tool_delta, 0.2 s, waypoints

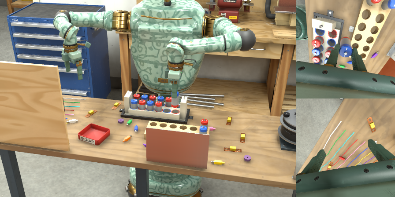R -371 740 1597, 0 100 0, 63 0 -77, 110. L 110 748 1394, 0 100 -1, -22 -1 -98, 31. Base. Camera 917, -1 49 87, 100 1 0

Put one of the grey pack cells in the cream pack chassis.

R500500500 L465457498501500500469 B500500500
